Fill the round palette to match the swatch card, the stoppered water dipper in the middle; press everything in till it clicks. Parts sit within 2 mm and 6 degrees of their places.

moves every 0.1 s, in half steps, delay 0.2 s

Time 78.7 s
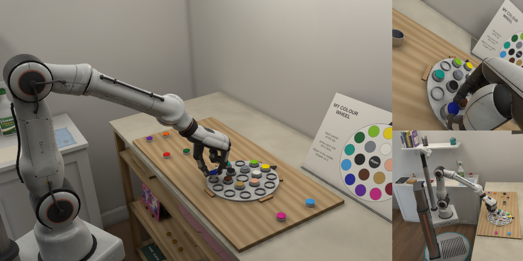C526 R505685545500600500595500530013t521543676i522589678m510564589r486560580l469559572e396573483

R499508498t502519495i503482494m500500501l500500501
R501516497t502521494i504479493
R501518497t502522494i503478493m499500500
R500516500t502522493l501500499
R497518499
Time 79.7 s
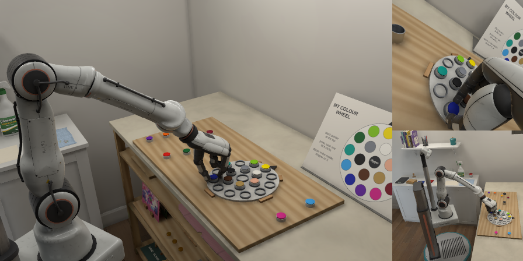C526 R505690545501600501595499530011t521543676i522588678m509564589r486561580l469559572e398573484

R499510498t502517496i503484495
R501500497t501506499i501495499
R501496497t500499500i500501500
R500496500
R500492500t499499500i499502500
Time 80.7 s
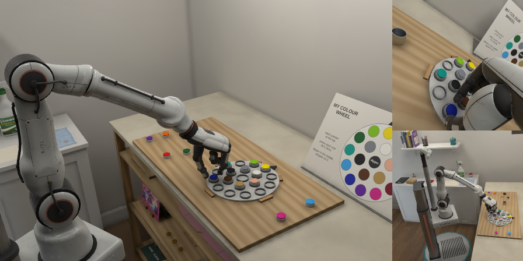C526 R504684547500600500594500535018t521538676i522592678m509564590r486561580l469559572e396573482

R454498598500476500500t500498500m500496508r500498509l501498505
R452498601501478502500i500501500m500498509l501497505
R450500602503478501500r500499507l501498504
R450500602503476501500m500502505r500500503
R451500604503476501500m500500503r500500503l501500503
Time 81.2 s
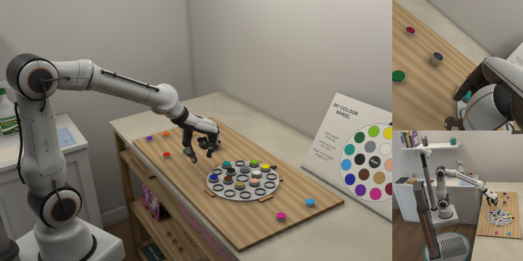C526 R493682572501600499584500553022t521537676i521598678m509561601r486557591l470555580e399573487

R454500598503478501500m500500503
R459504584503480501500l500501502
R466508568503482503500
R479512542505488502500l500501501
R494514517504494500500
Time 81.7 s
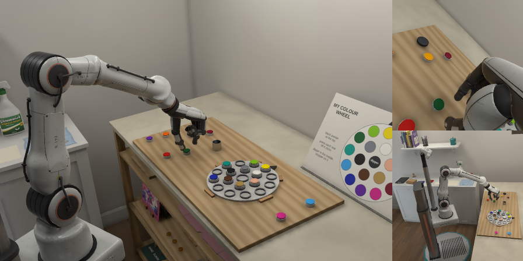C526 R481683597500600498572501569022t521536676i522598678m509561605r486557594l470555584e404575496

R499510503
hold
R499498498
hold
R499502498
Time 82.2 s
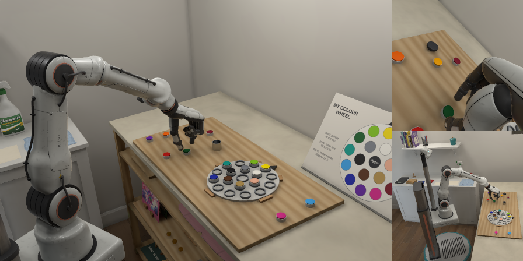C526 R480685599500600500570500571022t521536676i522598678m509562605r486557594l470555584e405575497

R499514498
R499528498t501502500i500496500
R499528498t500507500i500491500
R499520498t500501500i500498499
R499510498t500505499i500495498m500500498r500500498l500500499
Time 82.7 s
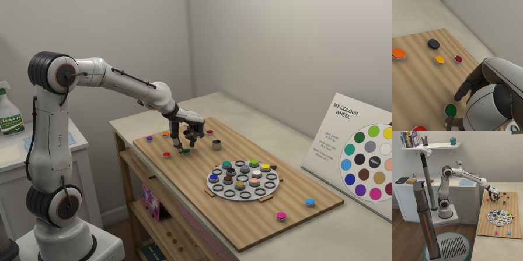C526 R480690599500600500570500571018t521539676i522594678m509562605r486557594l470555584e407576499

Rt500502500i500495500m500500501r499500500l500500501
Ri499498501l500500501
R499496498t500499500i500503500m500500501l500500501
R499492498t500503499i500499498m500500498r500500498l501500498
R501482497t501506498i501495498m500499495r500500496l501501496
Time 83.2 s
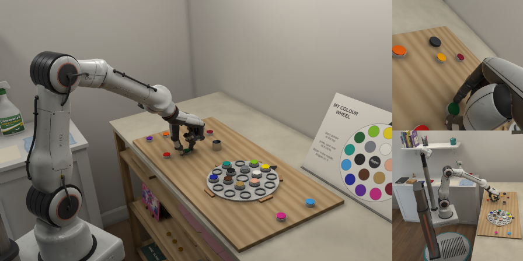C526 R480691599500600500570500571014t521541676i522591678m509562606r485557594l469555585e407576500

R508464493t501510498i501491498r500500496
R522452485m500500495r500500496l501501496
R550460468m500500495r500500496l501501496
R578474452r500501496
R590488445m500500496r500501496l500501497
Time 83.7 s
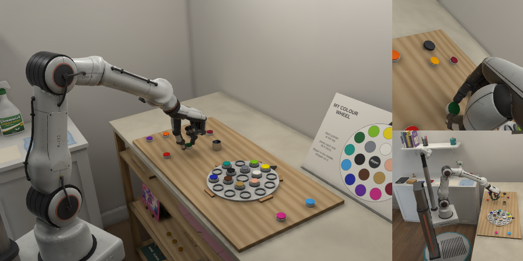C526 R488683595500600500570500571011t522543676i522590677m509561598r486557587l470557578e406575496

R592494444m500500496r500501496l500501497
R590498445
R594500443499502498500m500500496r500501496l500501497
R590500445
R590500445m500501497r500501497l500501498
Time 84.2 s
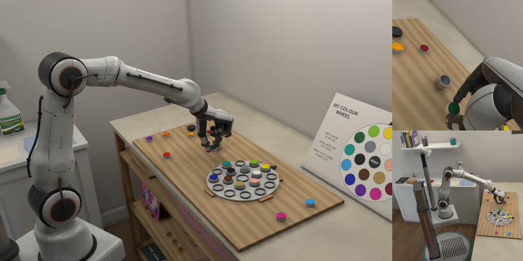C526 R511682581499600500570500571011t522543676i522590677m510561593r486558583l469558575e415577497

R576504452
R560508461i501492498m500502498r499502499
R536512476
R515512490
R501508497
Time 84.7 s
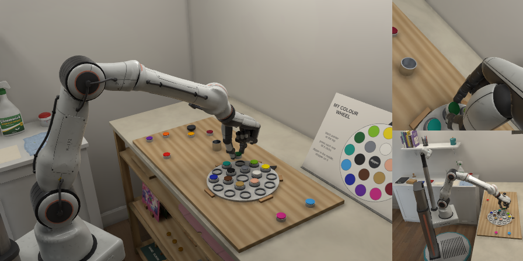C526 R529684570499600500570500571012t522543676i522590677m510563589r486560580l469559573e425580498

hold
hold
hold
hold
hold
hold
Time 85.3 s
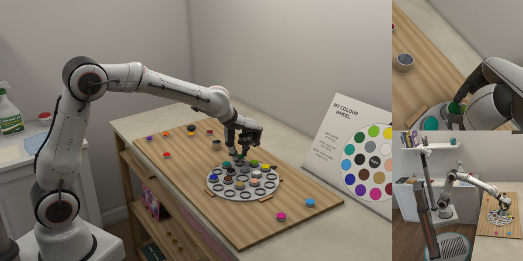C526 R530685570500600500571500571012t522543676i522590677m510564589r485560580l469559573e425581498

R497496499
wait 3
R497508499t500514497i502486497m499500501
R497518499t501520494i503480494
R497520499
R499516498t501520494i503479493m500501500r500501499
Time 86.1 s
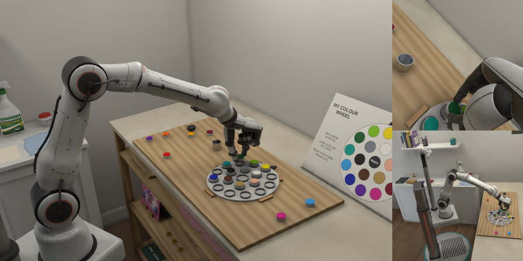C526 R529687570500600500571500571011t521544676i522590678m509563590r485560580l469559573e426581498

R497518497
R497520497
R497522497
R497530497
Rt502521494
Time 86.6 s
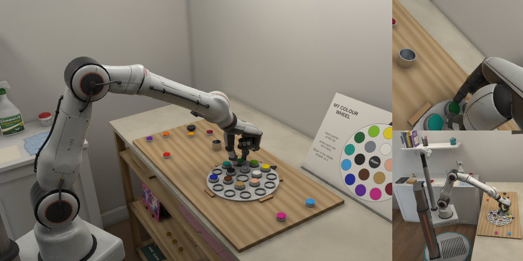C526 R529690570501600500571499571011t521544676i522589677m509564589r486561580l469559573e427581499

R497526497
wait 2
R497512497t501511497i502490497
R497498499t500499500i500499500
R499496498i500501500
R500494500t500498500i500501500
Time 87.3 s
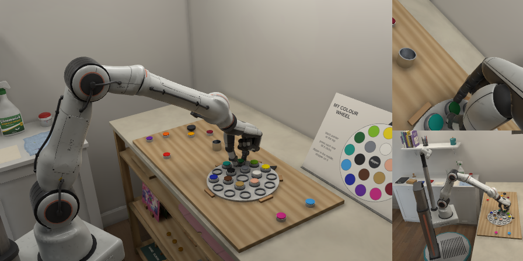C526 R529690569500600500571500571012t521544676i522590677m509564589r486561580l469559573e427581498

R499492498t500499500i500501500
R497486499t500499500i500501500
R498470501
R495456508t500497500i500502500m500499501r500499501l500499501
R482460539t500496500i499503500m500498507r500496504l501497504
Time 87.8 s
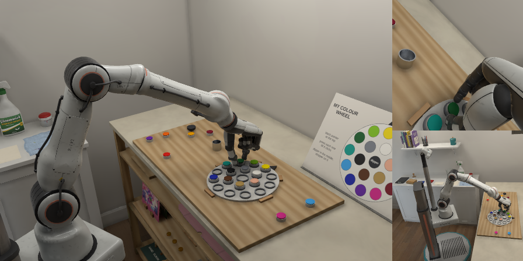C526 R529687570500600500571500571016t521541676i522592677m509564589r486561580l469559573e426581498

R471472571t500496500i499504500m500497510r500497509l500498504
R463486591500498500500m500499506r500500507l501498508
R462494593m500500503r500500504
R461498591500498500500t500499501i500500501m500500503r500500503l501500504
R462498593r500500503l501500502
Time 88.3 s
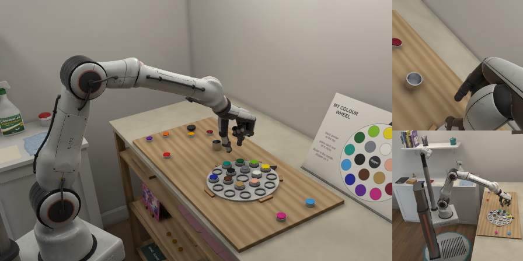C526 R523680588500600500570500571021t521537676i521597677m509561598r486558588l469556581e424581503

R462496593m500500503r500500503l501500502
R462498593m500500503r500500503
R463498591502498499500m500500503l500499502
R463498591m499500503r500499502
R463500591m499501503
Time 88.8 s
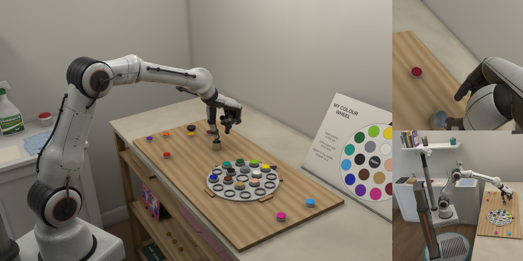C526 R514680612500600499570501572022t521536677i521597679m509561602r486558592l470556583e425586515

R464502586
R470510573
R476516556502498499500
R486520531
R495516510
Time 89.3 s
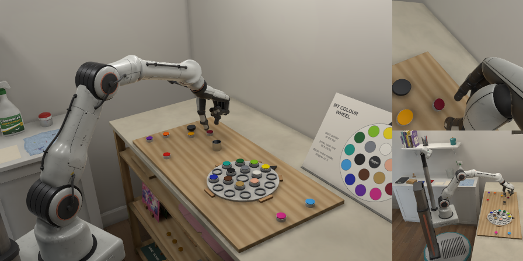C526 R505682635500600499569501572022t521536677i521597679m509561605r486557593l469555585e427594527

R502508499
hold
hold
R499498498502500499500
hold
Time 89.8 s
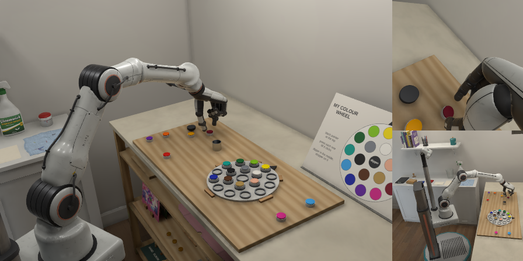C526 R504685638500600499569501573022t521536677i521597679m509561605r486557593l469555585e427595528

hold
Ri501500500
hold
R500498496
hold
Ri499499499
hold
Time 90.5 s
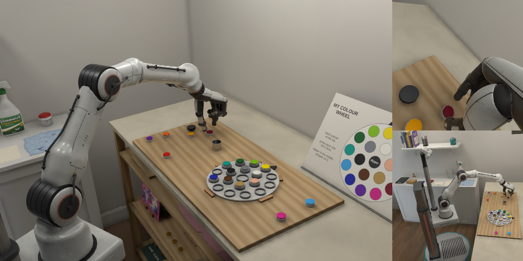C526 R504685638500600500569500573023t521536677i523598679m508562605r486557593l469555585e427594528

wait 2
R499514498
R499530498t500504499i499499500
R499532498t501507499i500493500
R499518498i500490501
R499506496t500504500i500491500
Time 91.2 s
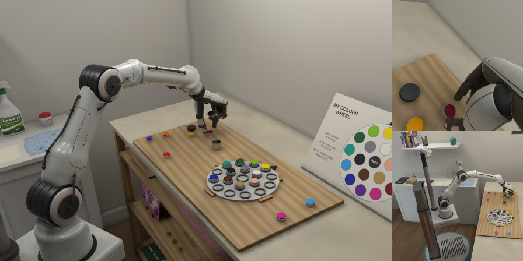C526 R504690637500600500569500573020t521538677i522596678m509562605r486557593l469555585e428595529

Rt500502501
R499500498t500501500
Rt501505498i501494498m500500497r500501497l501501497
R499492498t501509497i501490497m500500495r500500496l501501496
R500480496r500500496
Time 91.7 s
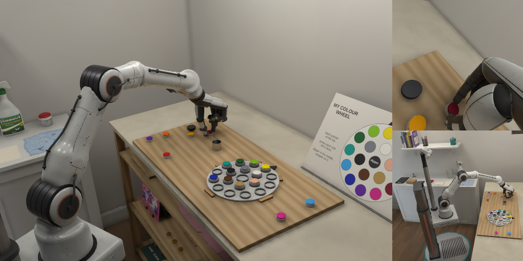C526 R504692638500600500569500573013t521541677i522589678m509562605r486557593l470555584e428595529

R503458490t501511498m500500495r500500496l501501496
R504446477500502500500m500500496r500500496
R511448445m500500496r500501496l501501497
R518464410500502500500m500500496r500501496l500501497
R524482393501504502500m500500496r500501496l500501497
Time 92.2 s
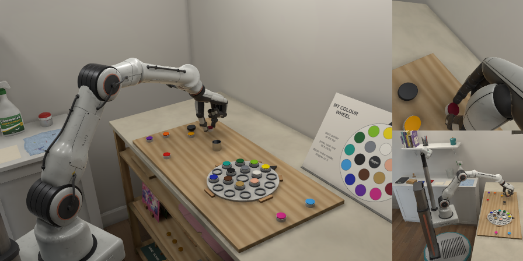C526 R505682632501600500569500572012t521542676i522588678m509562597r486557586l470557578e425591524

R525494390m500500496r499501496l500501497
R525500390498502501500m500500496r499501497l500501497
R523500389m500501496r499501497
R525500388498504501500
R525498388m500501498r500502499l500501499
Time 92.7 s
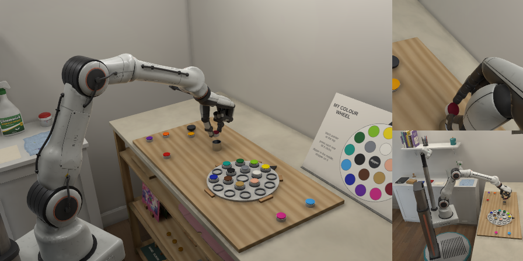C526 R511680605501600501571499570012t521542676i522588678m509562592r486559581l469559574e420581507

R525498388496502501500
R523500391496502501500
R525500388498504501500
R523498389498504501500
R523498389
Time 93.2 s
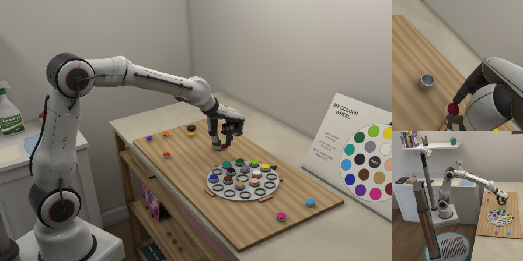C526 R518680572501600501573499568013t521542676i522588678m509564589r486560580l469560573e415577494

R525500388496502501500
R525500390498504501500
R524500387
R525500388498502501500
R524504393496504501500
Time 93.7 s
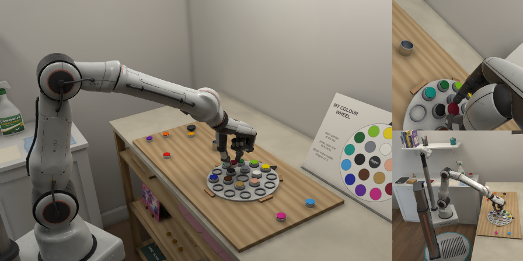C526 R524680545500600501575499566013t521542676i522588678m509564589r486560580l469560573e412575487

R519512408
R515518430498502501500
R508522459
R503520484
R499512498
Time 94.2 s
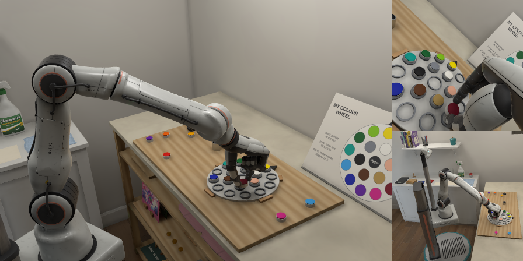C526 R529683521500600501576499565013t521542676i522588678m509564589r486560580l469560573e414575483

hold
hold
hold
hold
hold
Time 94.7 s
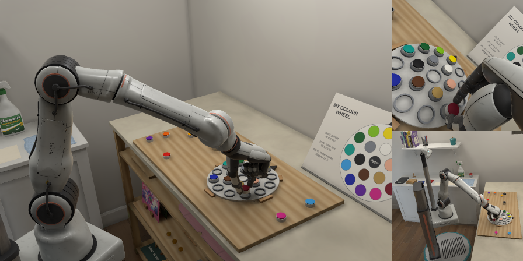C526 R529685520500600500576500565013t521542676i522588678m509564589r486560580l469560573e415575483

R499498503
hold
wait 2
R500508500t501516496i502485496m500500501l501499500
R501516502t502522493i503480493
R500520500t502522493i503479493
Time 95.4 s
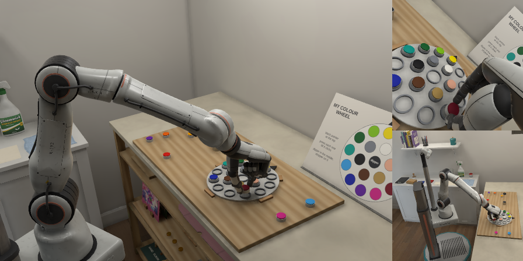C526 R529685520500600500576500565012t521542676i522588678m509564589r486560580l469560573e415575483

R498518501t503523493i504478493m500500499
R497518499
R497520499r500501499
R497522499
R496526500
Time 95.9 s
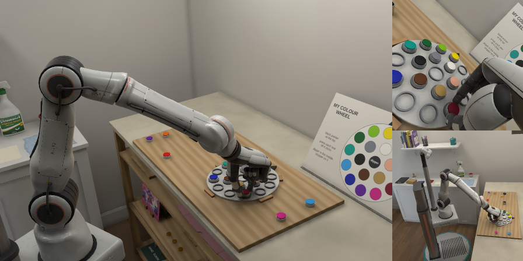C526 R529690520500600500576500565011t521543676i523587678m509563589r486561580l469559573e417576484

Rt502522494i503477493
R496524501
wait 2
R498512501t502517496i503483495
R500500500t501506499i501494499
R500498500t500499500i500501500
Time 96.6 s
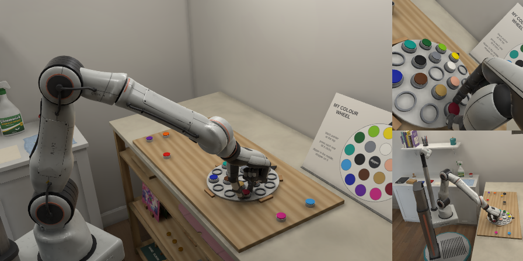C526 R529690520500600500576499564012t521543676i522587678m509563589r486561579l469559572e417576484

R498496501t500499500
R498494501t500499500i500502500
R500488500500502500500t500498500i499502500
R501474497500506500500t500496499i499506499m500499503r500499502l500499502
R505462490500512500500t500498500i499503500l501498503
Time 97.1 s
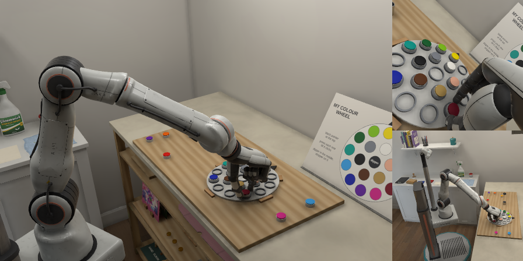C526 R529689520500600500577500564016t521540677i522590679m509563589r486561579l469559572e416576484

R522470468500518500500t501496500i500506500m500499510r500497509l501497508
R543484443500524500500t501498500m500499507r500499506l500499505
R555494430500526500500r500499504l500499504
R554498428500524500500m500500503r500500503l500500502
R554498428497524499500m500500503l501500502
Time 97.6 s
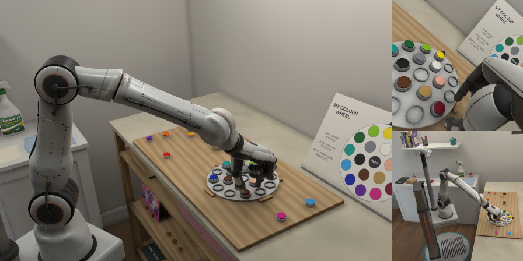C526 R536682512500600501586500551023t521535676i522597678m509562598r486558587l469556579e417576482

R554502428497524499500r500500503l501500502
R546504440497522499500m499500503r500500503l501500502
R538508452497520497500m499500503l500500503
R522510473499512496500m500500503r500499502
R507512489499506498500m500500503r500499502l500500502
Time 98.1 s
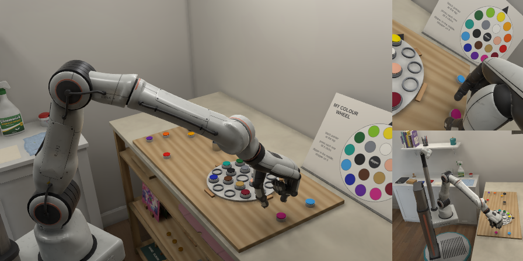C526 R551684492499600501596501529023t521536676i522598678m509561602r486558592l470556583e426579480

R499508498m500501503
hold
hold
hold
R498516501
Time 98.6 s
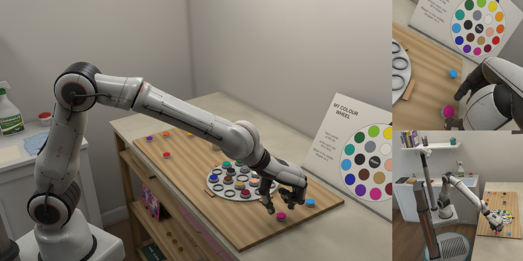C526 R552686491500600500596500527023t521536676i522598678m509562605r486557594l469556585e427579480

R498530501t500501501i499496500
R498532501t500507501i500491500
R500518500t500511501i500489500
R497508499t500505500i500493500
Ri500498499
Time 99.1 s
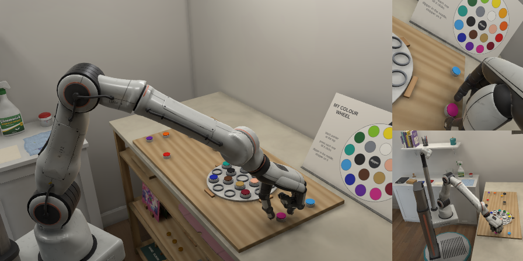C526 R552691491500600500596500527017t521539677i522592679m509562605r486557594l469556585e429580480

Rt500504498i500495498m500500499r500500499l501500499
R498498501t501509497i501491497m500500496r500500496l501500496
R498492501t501511497i502490497
R498480501m500500495r500500496l501501496
R490462508m500500495r499500496l501501496
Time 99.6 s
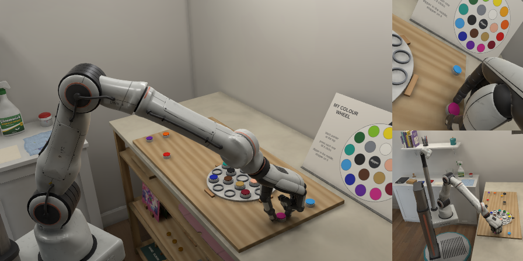C526 R552692491500600500596500527012t521542676i522588678m509562603r486557591l470556582e429580480

R477452519r499500496
R452458543m500500496r500501496l500501497
R428474563m500500496r500501496l500501497
R418488573
R417496574m500500496r500501496l500501497
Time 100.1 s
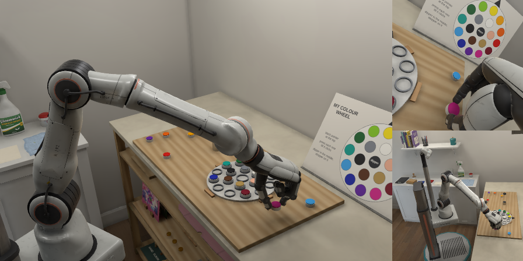C526 R545682498500600500596500527012t521542676i523588678m509563597r486557585l470557577e417576482

R415502576m500500496l500501497
R417502576501500502500
R429504563m500501497r499502498
R442508551
R465514532
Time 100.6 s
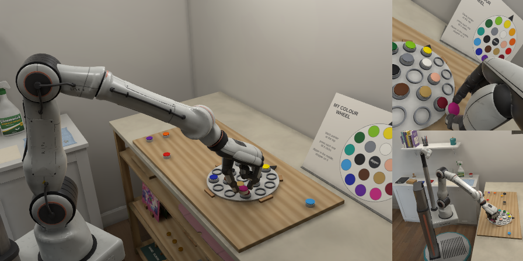C526 R523682518501600500596499526012t521542676i523588678m509563591r486558581l469559573e400573483

R486516514
hold
R498502501
hold
hold
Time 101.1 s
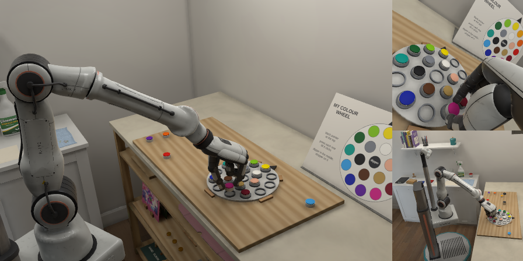C526 R517685524500600500596500527012t521542676i523588678m509564590r486560580l469559573e398573482

R500510500t502512497i501488497r500501500
R500520500t502520494i502481494m500500501
R500522500t503522493i503479493
R500518500m500501500
R497518499t502521494
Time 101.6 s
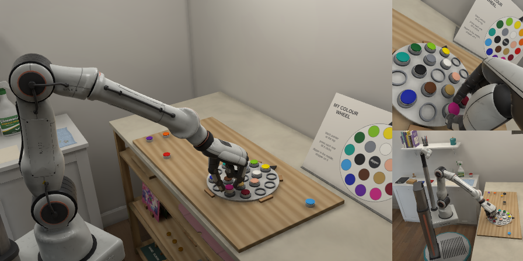C526 R517688524500600500596500527011t522543676i522588678m509564590r486560580l469559573e400573483

R497520499500502500500i503478493m500500499
R497522499i503479493
R496524500
R496524500
hold
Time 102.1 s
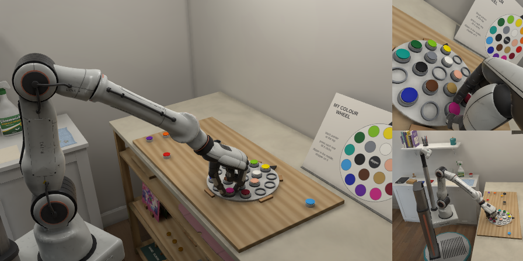C526 R517690524501600500597499526011t521543676i522587677m509564589r486560580l469559573e401573483

hold
R497512499t501511497i502489497
R498500501t500501500i500499500
R498498501t500499500i500501500
R500496500t500499500i500501500
R500494500t500498500i500502500
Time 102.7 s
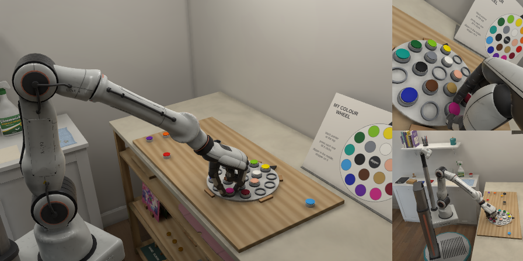C526 R517690524500600500597500526013t521542676i522589678m509564589r486560580l469559573e401573483

R500488500t500498500i500502500
R504474499t500498500i500502500
R513462495i500502500m500500503r500499502l500499502
R544468486t501497500i500505500m500499507
R575482478m500496508r500498509l501497507
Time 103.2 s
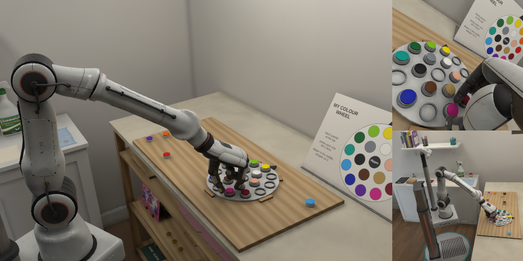C526 R518686524500600500597500526018t521539676i522592678m509564589r486560580l469559573e399573483

R593494474500498500500m499499509r500499506l501499505
R596498471t500499500i499501500r500499504
R592498472m500501506r500500503l500500502
R592498472m500500503l500500502
R594498471m500500503r500500503l500500502
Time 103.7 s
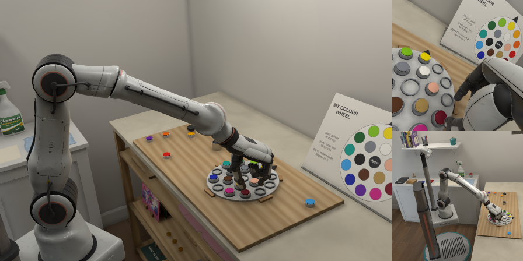C526 R542682516499600500596501527022t521536676i521597678m509562601r486558588l469557579e419576485

R594500471m500501503r500500503l501500502
R595500473r500500503l501500502
R590500473
R578502475r500499502l500499502
R561506481
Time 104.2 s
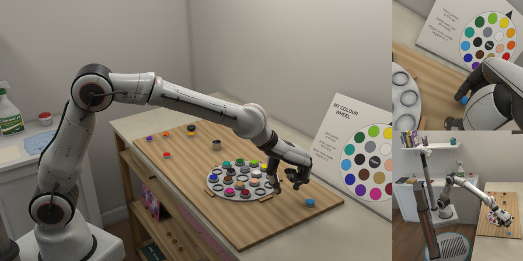C526 R566683509499600500596501527022t521536676i521597678m509562605r486558592l470557583e440586485

R535510491
R513512495
hold
R498500501499500498500
hold
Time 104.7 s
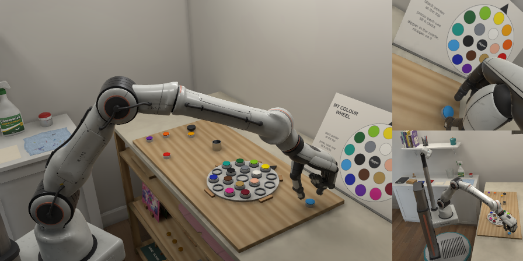C526 R577686506499600500596501527022t521536676i521597678m509562605r486557594l469556584e448592485

hold
R497514499
R497530499t500502500i500498500
R498532501t500507500i500492500
R498516501t500500501i500498500l501500500
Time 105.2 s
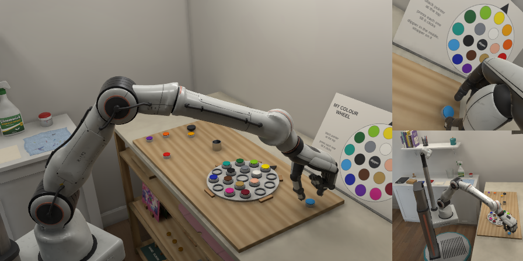C526 R577689506499600500596501527022t521536676i521597678m509562605r486557594l469556584e449592485

R496508500t500504499i501495499m500500499r500500498l501500499
Rt500508498i501492498m500499495r500500496l501501496
Rt501511498i501490498r500500496
R498494501m500500495r500500496l501501496
R498490501m500500495r500500496l501501497
